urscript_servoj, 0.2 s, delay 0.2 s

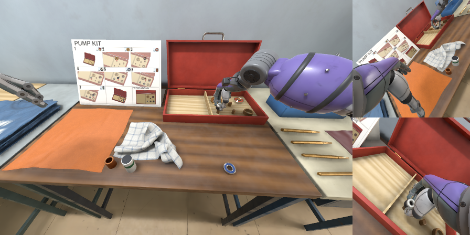R joints 123 45 -83 94 64 -66 42, 647 -165 851, 0 0 -100, 98 18 0, 23, tips 15 27 124, 24 64 126, 6 65 125, -10 43 56. L joints 143 101 -71 122 107 -84 0, 378 369 994, 0 0 -100, -91 42 0, 96, tips 15 12 123, 21 -106 124, 4 -106 125, -13 -107 122. Torso joints 264. Base. Head 3 41. Camera 212 4 1154, 75 4 -66, 5 -100 0
servoj([2.1516, 0.7891, -1.4533, 1.6339, 1.1249, -1.1503, 0.7325]) # right
rq_move(195) # right
set_thumb([0.015, 0.027, 0.124]) # right
set_index([0.024, 0.064, 0.126]) # right
set_middle([0.006, 0.065, 0.125]) # right
set_ring([-0.010, 0.043, 0.056]) # right
servoj([2.5013, 1.7670, -1.2434, 2.1274, 1.8752, -1.4735, 0.0052]) # left
rq_move(0) # left
set_thumb([0.015, 0.012, 0.123]) # left
set_index([0.021, -0.106, 0.124]) # left
set_middle([0.004, -0.106, 0.125]) # left
set_ring([-0.013, -0.107, 0.122]) # left
set_torso([0.264])
set_base([0.000, 0.000, 0.0000])
set_head([0.0517, 0.7214])

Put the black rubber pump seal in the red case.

servoj([2.1472, 0.7901, -1.4544, 1.6357, 1.1206, -1.1470, 0.7347]) # right
rq_move(235) # right
set_thumb([0.015, 0.034, 0.122]) # right
set_index([0.024, 0.062, 0.125]) # right
set_middle([0.006, 0.060, 0.123]) # right
